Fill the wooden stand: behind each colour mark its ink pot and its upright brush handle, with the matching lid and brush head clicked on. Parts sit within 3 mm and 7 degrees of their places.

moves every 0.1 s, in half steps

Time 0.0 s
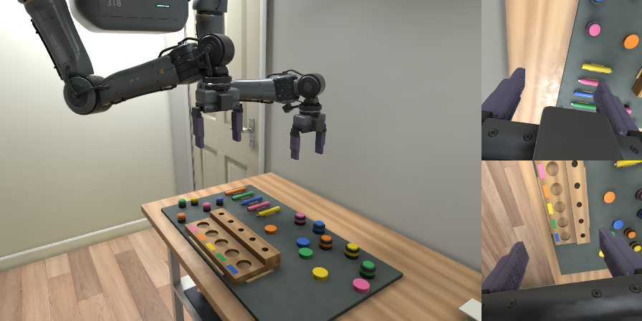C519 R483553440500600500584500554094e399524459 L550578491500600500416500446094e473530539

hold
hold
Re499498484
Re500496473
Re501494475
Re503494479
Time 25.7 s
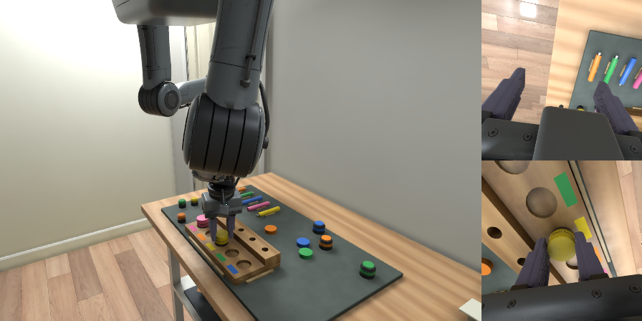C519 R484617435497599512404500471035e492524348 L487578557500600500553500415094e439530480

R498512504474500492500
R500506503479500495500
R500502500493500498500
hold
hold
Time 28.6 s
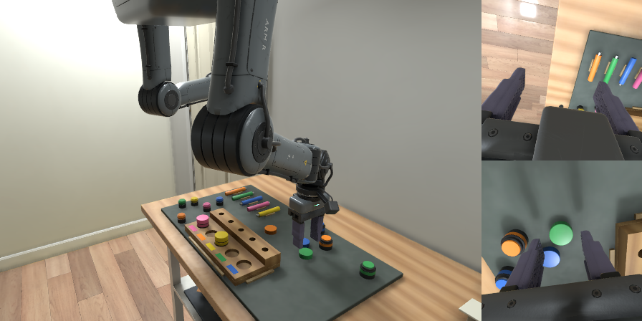C519 R539618428500600500415500447050e495527357 L488578556500600500553500415094e439530480

R501514501
R500502500
hold
hold
R500514500
R499532499e501504516
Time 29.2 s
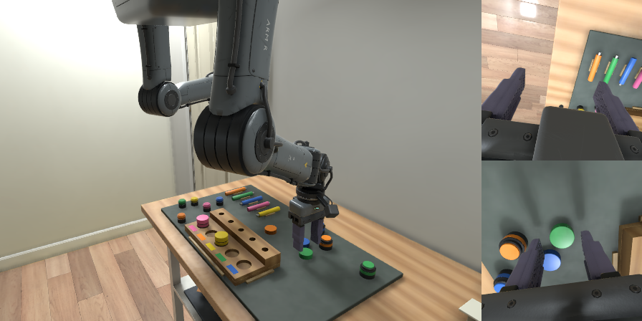C519 R540619428500600500415500447050e496527358 L488578557500600500553500415094e439530480

R499536499
R499532501
R503520500
R500506500
R499500499
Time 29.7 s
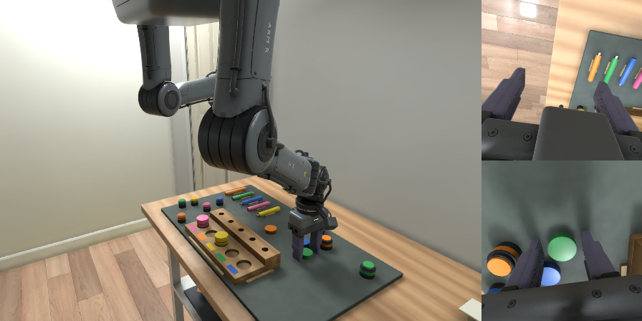C519 R540627428500600500415500447050e496528361 L488578557500600500553500415094e439530480

R499500499499500501460
R500500500499500501460
R500500500500500500460
R500500500
R500500500500500500464
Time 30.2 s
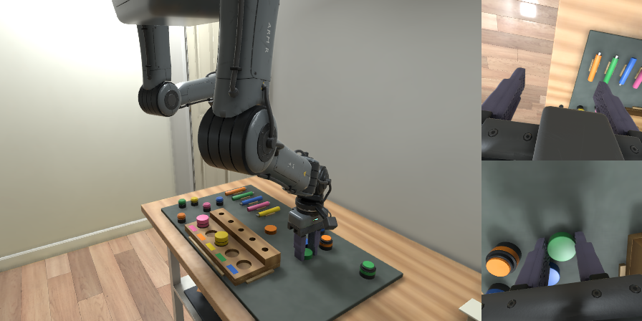C519 R539627428500600500415500447035e496528361 L488578556500600500553500415094e439530480

hold
R500498500
R510484493
R525468486
R545462475
R564464464
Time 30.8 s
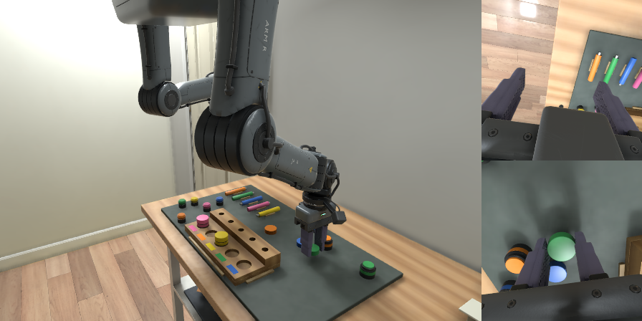C519 R543622426500600500415500447035e496528360 L487578556500600500553500415094e439530480

R574468457
R576474456
R577478457
R577482457
R566490462
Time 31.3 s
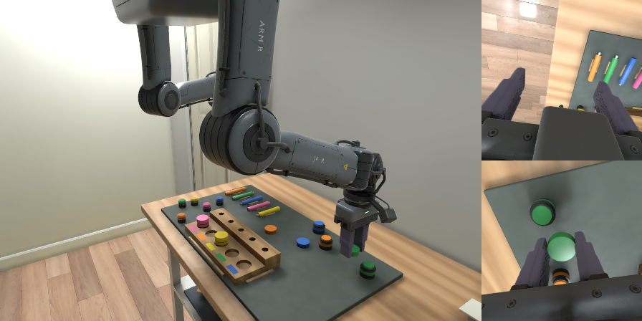C519 R566614413500600500415500447035e497529363 L488578557500600500553500415094e439530480

R548498473
R528500486
R510500493
hold
hold
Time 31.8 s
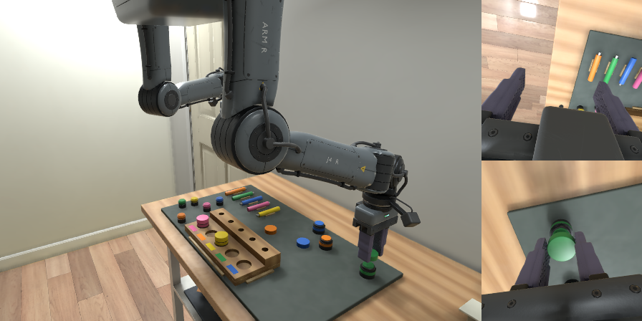C519 R573613409500600500415500447035e501529365 L488578557500600500553500415094e439530480

R500516500
R501532499
R500530497
R500522500
R499520501
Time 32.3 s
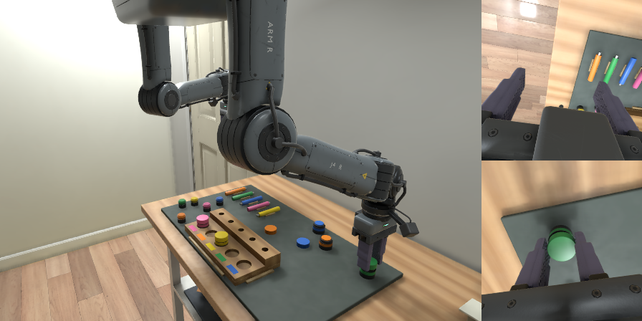C519 R573620408500600500415500447035e503529364 L488578556500600500553500415094e439530480

R499518499
R496526496e504500504
R497524497
R496524496
hold
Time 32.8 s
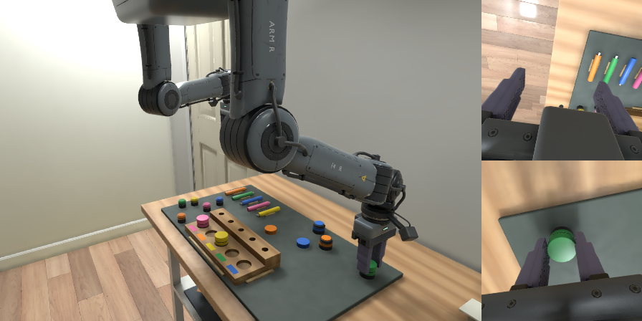C519 R573622409500600500415500447035e504529365 L488578556500600500553500415094e439530480

hold
R493484498
R483448502
R463430509503500500500
R436438512
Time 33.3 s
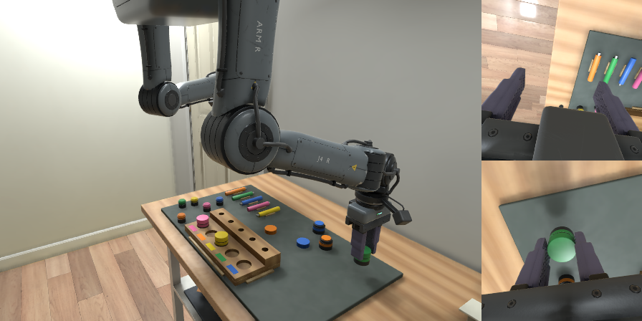C519 R567611410500600501415500447035e497529364 L488578557500600500553500415094e439530480

R413460514503500503500
R403482515504500504500
R400494515504500504500
R400498515506500503500
R401500516
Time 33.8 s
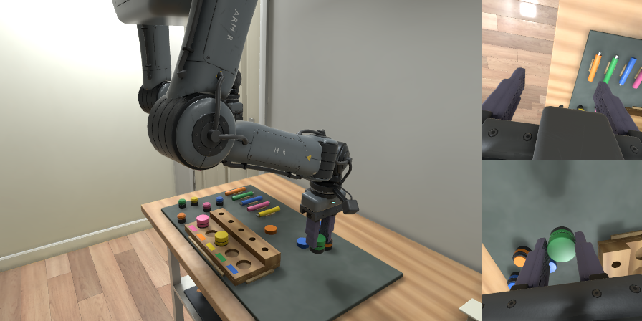C519 R540607414497600505415500447035e481523355 L488578557500600500553500415094e439530480

R400500517504500502500
R401500516506500503500e480476456
R401500516504500504500
R400500517504500504500
R403500515506500503500
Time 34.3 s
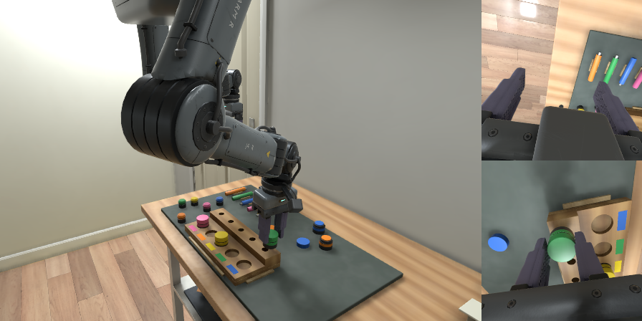C519 R515607419495600508415500447035e478517341 L487578557500600500553500415094e439530480

R401502516506500503500
R404506516
R423512513503500503500e504500496
R446518508e490500504
R470512506
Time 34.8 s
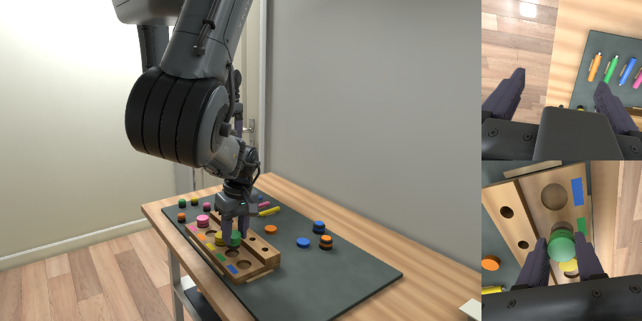C519 R491610422492599511415500447035e480516337 L487578557500600500553500415094e439530480

hold
hold
hold
R500510503
R501522504499500499500
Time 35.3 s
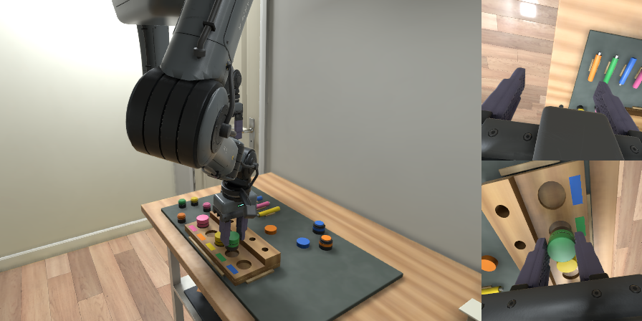C519 R491612423493599511415500447035e480516337 L488578556500600500553500415094e439530480

R501526504
R500524503499500499500
R501522499499500499500
R503518497497500497500
R501514501486500491500
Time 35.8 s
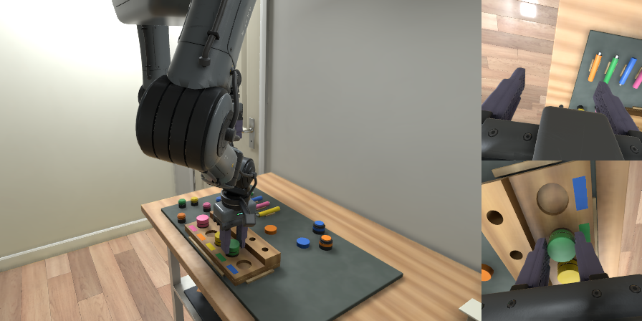C519 R491617424495600508415500447035e482518341 L487578557500600500553500415094e439530480

R500512503477500486500
R501506501482500489500
hold
hold
hold
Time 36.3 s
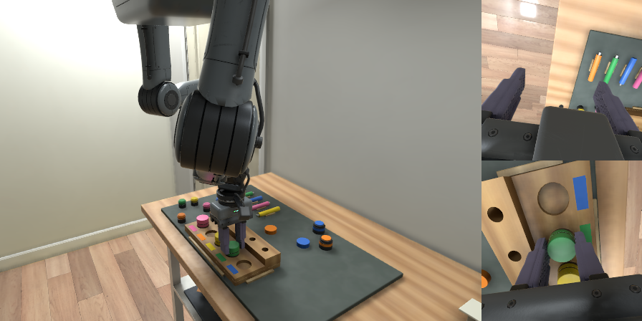C519 R491618424501600498415500447035e490523347 L487578557500600500553500415094e439530480

R500502497500500500510
hold
hold
hold
hold
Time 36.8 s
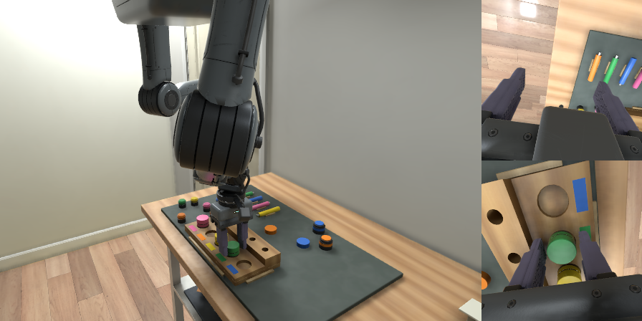C519 R491619424501600498415500447045e490523346 L488578556500600500553500415094e439530480

hold
R499494501
R500472500
R508450503500496500505
R535448512500484500500
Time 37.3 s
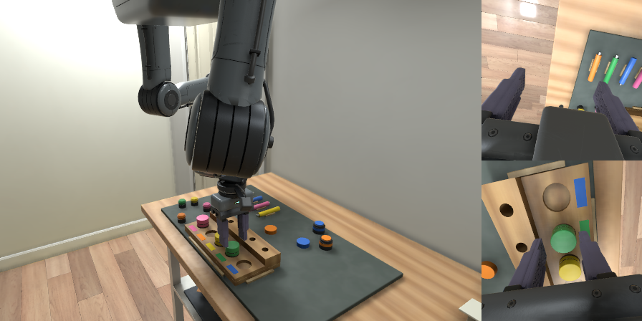C519 R493611424501600499417500445045e493523345 L487578556500600500553500415094e439530480

R564458523499470501500
R583478530499462501500
R592494533501458501500
R592500533501456501500
R592500533501456501500
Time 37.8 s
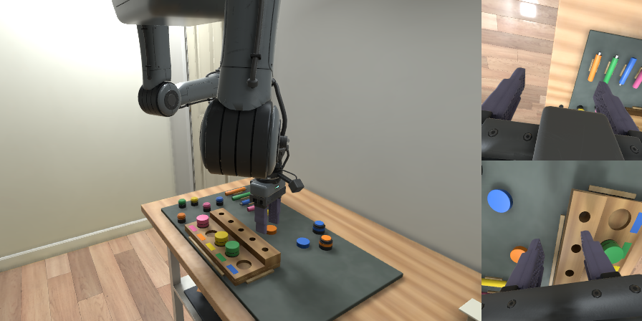C519 R517607433501600499444499417050e498525348 L487578556500600500553500415094e439530480

R596500535501458501500
R592502533501458501500
R583518530500462500500e510514556
R571538525501468499500e520512555
R542550516501480499500
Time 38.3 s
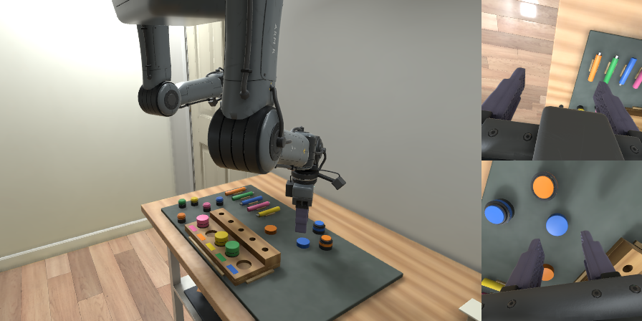C519 R539613441500600500476500403050e499529363 L488578557500600500553500415094e439530480

R518550505500492500500
R503532500
hold
hold
hold
R499518499
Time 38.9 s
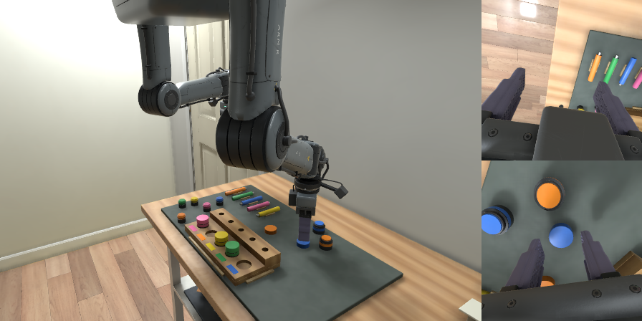C519 R540618441500600500477500403050e502529366 L488578557500600500553500415094e439530480

R500534500
R500534503
R501528501
R499518499
R499506499
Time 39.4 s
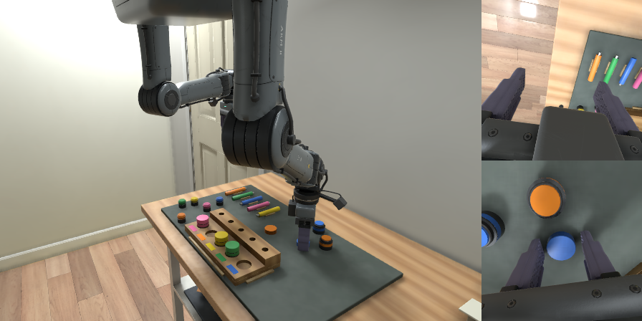C519 R540626441500600500477500403050e504530369 L488578557500600500553500415094e439530480

hold
R500500500500500500460
R500500500500500500460
R500500500500500500460
R500498500500500500460
R500500500500500500490
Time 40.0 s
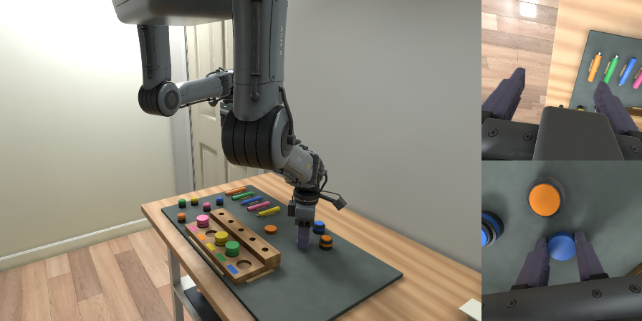C519 R540626441500600500477500403035e504530369 L488578557500600500553500415094e439530480

R500500500500500500490
R501496501500500500490
R504478504
R509460510
R524452527
